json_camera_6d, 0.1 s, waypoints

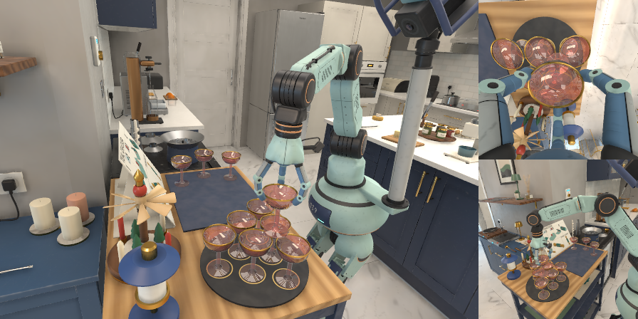R 100 82 687, -6 92 38, -18 36 -91, 78, tips 0 -52 147, 39 22 146, -39 22 146. Base. Camera 585, 6 -92 -38
{"arm": {"position": [0.100, 0.082, 0.687], "rotation": [0.981, 0.126, -0.147, -0.184, 0.362, -0.914], "gripper": 0.078, "thumb": [0.000, -0.052, 0.147], "index": [0.039, 0.022, 0.146], "middle": [-0.039, 0.022, 0.146]}, "base": [0.000, 0.000, 0.000]}

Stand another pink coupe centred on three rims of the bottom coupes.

{"arm": {"position": [0.099, 0.090, 0.690], "rotation": [0.978, 0.136, -0.160, -0.199, 0.361, -0.911], "gripper": 0.064, "thumb": [0.000, -0.045, 0.146], "index": [0.026, 0.016, 0.144], "middle": [-0.027, 0.016, 0.144]}, "base": [0.000, 0.000, -0.001]}
